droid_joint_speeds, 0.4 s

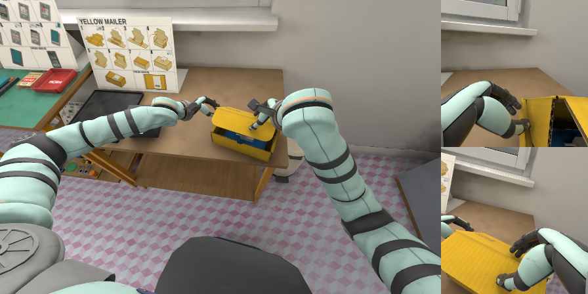R joints 53 13 -28 117 58 -122 117, 517 22 870, 4 50 -86, 98 -18 -6, 41, tips 13 13 105, 18 66 106, 3 68 106. L joints 51 63 -51 104 48 -31 102, 599 159 786, 14 -73 -66, -98 -19 0, 20, tips 16 -24 104, 18 -57 105, 4 -56 105. Torso joints 150. Base. Head 14 45. Camera 198 22 1244, 49 17 -86, 24 -97 -6

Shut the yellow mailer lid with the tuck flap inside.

[-0.13, 0.15, -0.33, 0.16, -0.70, 0.46, -0.16, 0.51, 0.000, 0.000, 0.000, 0.000, 0.000, 0.000, 0.003, -0.004, 0.001, 0.00, 0.00, 0.00, 0.00, 0.00, 0.00, 0.00, 0.71, -0.008, 0.003, 0.000, 0.000, 0.000, 0.000, 0.000, 0.000, 0.000, 0.000, 0.000, 0.000, 0.000, 0.00, 0.00]
